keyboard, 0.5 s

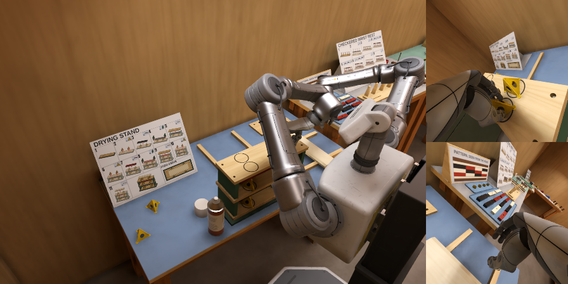R 560 933 1323, 0 100 0, 74 0 68, 40, tips 14 22 134, 26 79 136, 6 78 136, -11 44 71. L 291 824 1012, -16 98 -12, 98 17 4, 21, tips 15 -32 134, 26 -68 136, 7 -69 136, -10 -44 65. Base. Camera 1085, 0 62 78, 100 1 0

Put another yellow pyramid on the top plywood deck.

R> x1 L> z19 thumb -1 12 1 index 0 -15 1 middle 0 -13 1 ring 0 1 4
